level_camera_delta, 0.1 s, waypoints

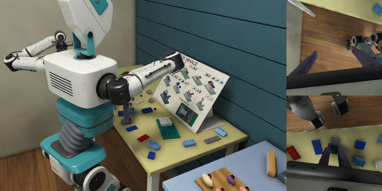R -89 757 1185, 0 100 0, -24 0 97, 24. L -496 596 1437, 0 100 0, 76 0 -65, 128. Base. Camera 1569, 1 45 89, 100 -1 0

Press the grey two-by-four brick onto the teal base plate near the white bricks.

R508484497500511500476 L500500501 B500500500
